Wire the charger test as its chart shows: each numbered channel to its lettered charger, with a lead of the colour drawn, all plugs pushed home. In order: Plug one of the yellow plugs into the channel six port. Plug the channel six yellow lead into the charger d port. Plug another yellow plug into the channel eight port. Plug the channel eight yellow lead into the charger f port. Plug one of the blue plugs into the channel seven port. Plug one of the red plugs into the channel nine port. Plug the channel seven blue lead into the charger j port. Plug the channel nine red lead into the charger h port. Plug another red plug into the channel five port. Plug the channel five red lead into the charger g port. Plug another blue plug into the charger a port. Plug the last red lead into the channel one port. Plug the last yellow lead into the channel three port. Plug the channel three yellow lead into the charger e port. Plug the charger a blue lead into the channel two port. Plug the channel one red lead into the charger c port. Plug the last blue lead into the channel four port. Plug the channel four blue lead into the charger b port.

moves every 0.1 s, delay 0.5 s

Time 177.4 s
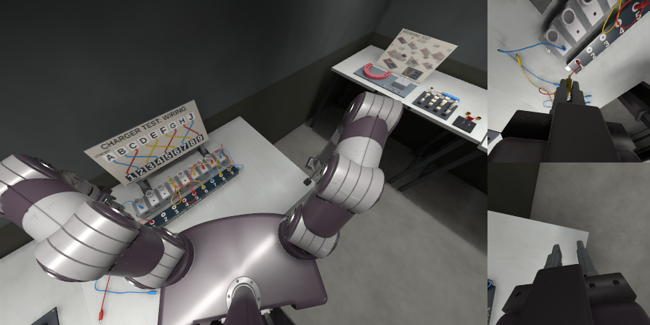C558 R589681356523588541588500452032e569562319 L375669301510599487594486468011e409563282

L535510507500528512500e530496506
Re501500501 L534514508500528510500e527501511
L530519507497529510500e526510515
Re499500499 L526522506495529511500e527521514
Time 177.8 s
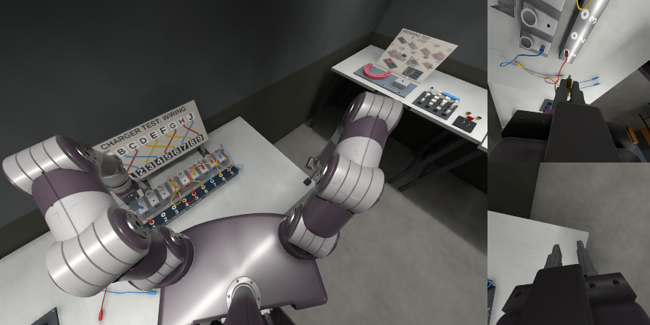C558 R589681356523588541588500452032e569562319 L391669303484595472576494435011e425559286

L523524507495528512500
Re500500501 L522527507497528513500e531533513
L522530507499529513500
L521531508500528512500e534540519
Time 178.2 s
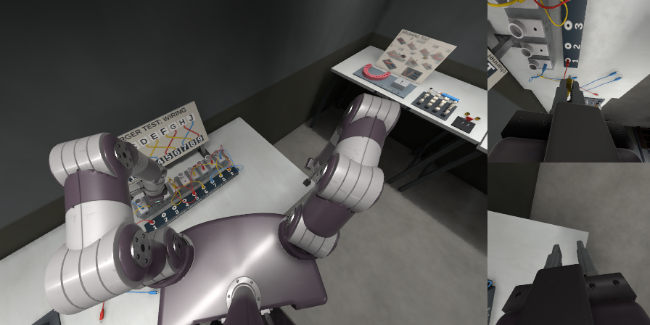C558 R589683356523588541588500452032e569564320 L405676307457588483541502409011e438561291

Re501500502 L514529507501520508500e527536520
L507526505501512504500
L501515502501506502500
Le502505505
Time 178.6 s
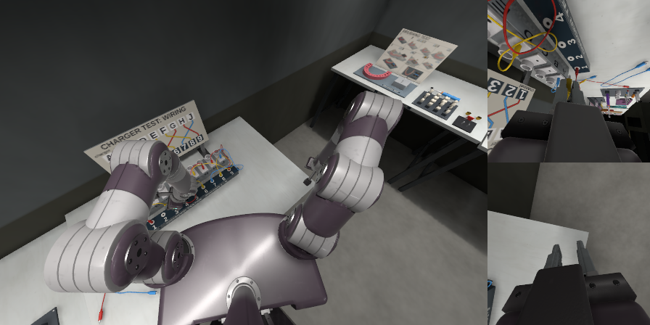C558 R589681356523588541588500452032e569562320 L416687311436577502498500400011e452575296

hold
hold
hold
L490501502
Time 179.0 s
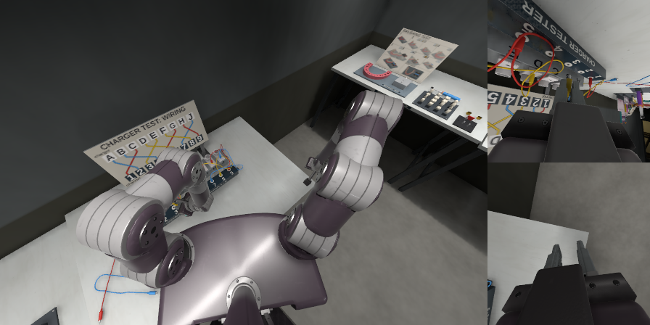C558 R588681356523588541588500452032e569562320 L420698313431570517476500403011e460588302

L480503505e481503509
L475507506e476507510
L474511506
L483515503
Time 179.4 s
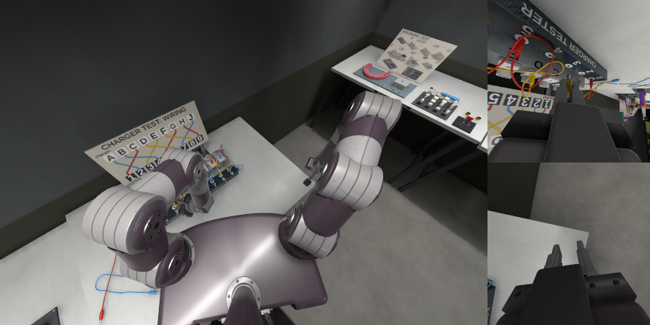C558 R588682356523588541588500452032e569563321 L420698313431571517476500403011e461589303

L494518500
L499515499500501500500
L500509499
L500506499
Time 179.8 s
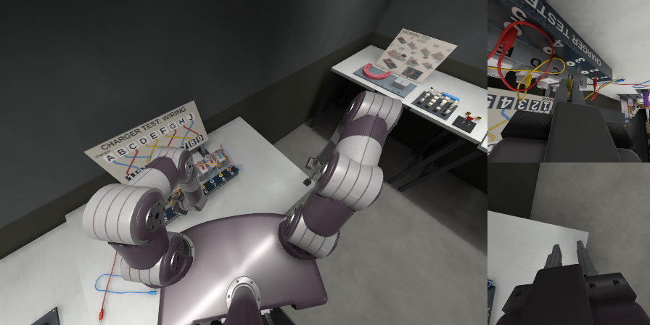C558 R589681356523588541588500452032e569562320 L410701316431571516477500403011e451591306

L500505499
L500505499
L499507499
L499508499
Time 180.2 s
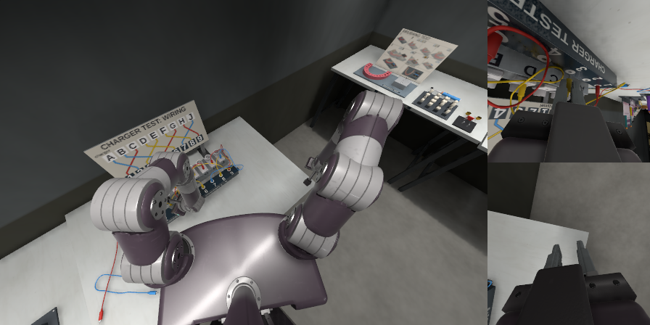C558 R588681356523588541588500452032e569562320 L409708316431570517476500403011e449598308

L499509499
L499509498
L499507498
hold
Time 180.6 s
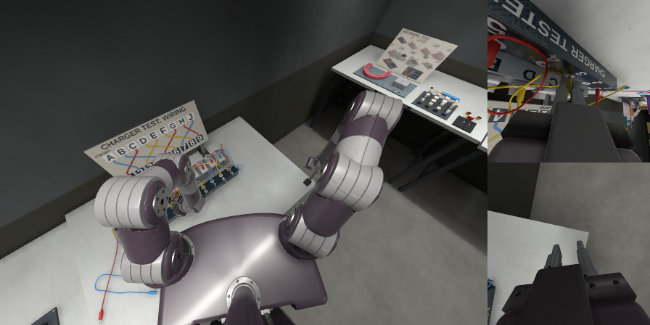C558 R588681356523588541588500452032e569563321 L409710317430570517476500403011e449600309

L499506499
hold
hold
L499503499
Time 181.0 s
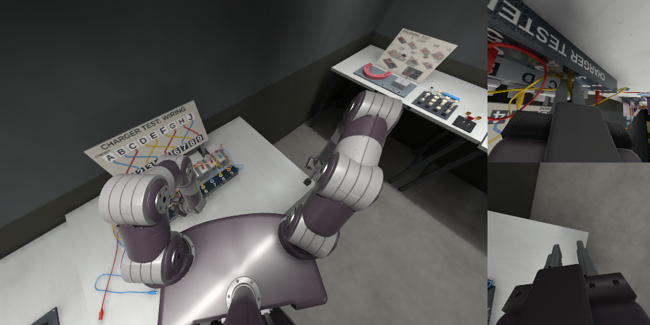C558 R588682356522588541588500452032e569563321 L408711317430569517476500403011e450603309

L500501500
hold
L500501500500500499517
hold
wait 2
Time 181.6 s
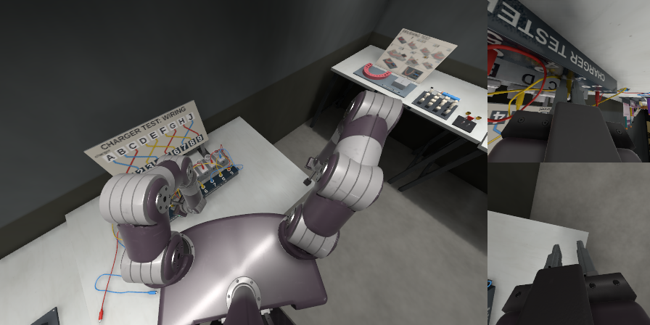C558 R588681356523588541588500452032e569562321 L409712317430570517476500403011e450602309

L500497499500500499500
L505481498500499498500
L510464495500497496500
L511454492500489490500
